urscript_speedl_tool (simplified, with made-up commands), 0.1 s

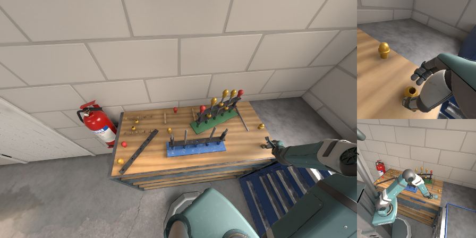R 558 716 308, -14 91 40, 95 0 32, 39, tips 15 20 125, 24 74 125, 6 74 126. Base. Head 53 54. Camera 763, 0 81 58, 100 0 0

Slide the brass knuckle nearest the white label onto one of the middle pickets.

speedl(in_tool([-0.018, 0.001, 0.035, 0.00, 0.00, 0.00]), a=5)
rq_move(176)
set_thumb([0.001, 0.016, 0.000])
set_index([0.000, -0.021, 0.000])
set_middle([0.000, -0.020, 0.000])
set_base([0.000, 0.000, 0.00])
set_head([0.00, 0.00])
